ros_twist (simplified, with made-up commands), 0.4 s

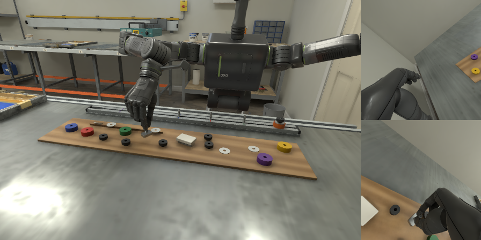R 662 -258 59, 0 0 -100, 99 -17 0, 0, tips 15 37 124, 16 54 125, 7 45 63, -10 42 57, -22 42 51. L 504 382 333, 0 0 -100, -100 0 0, 96, tips 15 12 123, 21 -106 124, 4 -106 125, -13 -107 122, -28 -104 102. Base. Camera 1186 -51 337, -89 -17 -42, -20 98 2

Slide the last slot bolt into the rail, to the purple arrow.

right_twist: {linear: {x: -0.052, y: -0.075, z: 0.099}, angular: {x: 0.04, y: -0.06, z: -0.26}}
right_gripper: {position: 0.000}
right_thumb: {thumb_x: 0.000, thumb_y: 0.000, thumb_z: 0.000}
right_index: {index_x: 0.002, index_y: -0.002, index_z: -0.002}
right_middle: {middle_x: 0.000, middle_y: 0.000, middle_z: 0.000}
right_ring: {ring_x: 0.000, ring_y: 0.003, ring_z: -0.002}
right_little: {little_x: 0.000, little_y: 0.000, little_z: 0.000}
left_twist: {linear: {x: 0.000, y: 0.001, z: 0.000}, angular: {x: 0.00, y: 0.00, z: 0.00}}
left_gripper: {position: 0.096}
left_thumb: {thumb_x: 0.000, thumb_y: 0.000, thumb_z: 0.000}
left_index: {index_x: 0.000, index_y: 0.000, index_z: 0.000}
left_middle: {middle_x: 0.000, middle_y: 0.000, middle_z: 0.000}
left_ring: {ring_x: 0.000, ring_y: 0.000, ring_z: 0.000}
left_little: {little_x: 0.000, little_y: 0.000, little_z: 0.000}
cmd_vel: {linear: {x: 0.000, y: 0.000}, angular: {z: 0.000}}
